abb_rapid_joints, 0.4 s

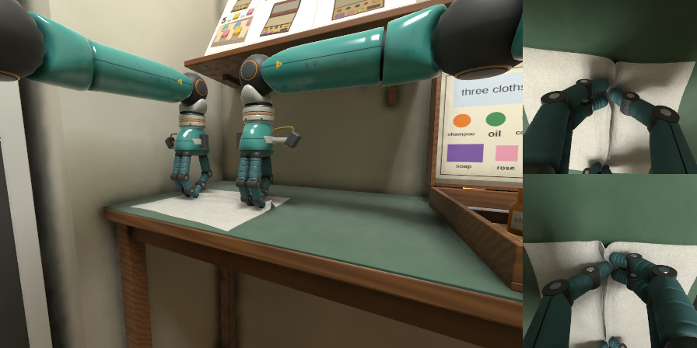R joints 119 32 -73 66 -89 92 86, 591 6 16, -2 1 -100, -90 44 2, 0, tips 0 -6 142, 12 7 144, -12 9 145. L joints 116 40 -71 46 -91 94 3, 680 158 15, -2 0 -100, 88 -48 -2, 0, tips 0 8 142, 12 -9 144, -12 -9 144. Torso joints 333. Base. Head 0 7. Camera 180 0 116, 99 0 -12, 0 -100 0
T_ROB_R: MoveAbsJ [118.9,31.9,-73.5,65.9,-88.6,92.1,86.2], vmax, fine, tool0;
T_ROB_R: g_MoveTo 0.0;
T_ROB_R: Set_thumb [0.0,-6.5,142.1];
T_ROB_R: Set_index [11.5,7.4,144.1];
T_ROB_R: Set_middle [-11.5,8.8,144.7];
T_ROB_L: MoveAbsJ [115.9,40.3,-71.2,46.2,-90.8,93.5,2.9], vmax, fine, tool0;
T_ROB_L: g_MoveTo 0.0;
T_ROB_L: Set_thumb [0.0,7.7,141.8];
T_ROB_L: Set_index [11.5,-9.2,144.4];
T_ROB_L: Set_middle [-11.5,-8.9,144.2];
Set_torso [333.5];
Set_base [0.0,0.0,0.0];
Set_head [-0.1,6.8];

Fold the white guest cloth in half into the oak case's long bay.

T_ROB_R: MoveAbsJ [118.6,31.7,-73.6,65.7,-88.7,91.9,86.1], vmax, fine, tool0;
T_ROB_R: g_MoveTo 4.2;
T_ROB_R: Set_thumb [0.0,-10.9,144.8];
T_ROB_R: Set_index [11.5,9.9,146.1];
T_ROB_R: Set_middle [-11.5,10.7,145.8];
T_ROB_L: MoveAbsJ [115.7,40.0,-71.3,45.7,-90.9,93.3,2.6], vmax, fine, tool0;
T_ROB_L: g_MoveTo 5.9;
T_ROB_L: Set_thumb [0.0,12.2,144.7];
T_ROB_L: Set_index [11.5,-11.2,145.4];
T_ROB_L: Set_middle [-11.5,-10.5,145.2];
Set_base [-0.2,0.0,0.0];
Set_head [-0.1,6.9];
